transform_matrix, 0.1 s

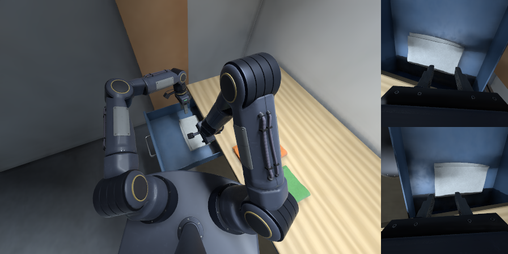R 398 -20 829, 21 14 -97, 80 54 25, 46. L 573 100 829, -20 -14 -97, 81 54 -24, 46. Base. Head 6 60. Camera 40 8 1554, 49 5 -87, 10 -100 0
right matrix: -0.561 0.801 0.210 0.398 0.828 0.543 0.138 -0.020 -0.003 0.251 -0.968 0.829; gripper: 0.046
left matrix: -0.555 0.807 -0.201 0.573 0.832 0.538 -0.136 0.100 -0.002 -0.243 -0.970 0.829; gripper: 0.046
base: 0.000 0.000 0.000
head: 0.100 1.051

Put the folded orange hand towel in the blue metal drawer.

right matrix: -0.617 0.763 0.191 0.395 0.787 0.601 0.142 -0.031 -0.007 0.238 -0.971 0.859
left matrix: -0.611 0.770 -0.184 0.563 0.791 0.593 -0.150 0.102 -0.006 -0.237 -0.972 0.859
head: 0.102 1.050
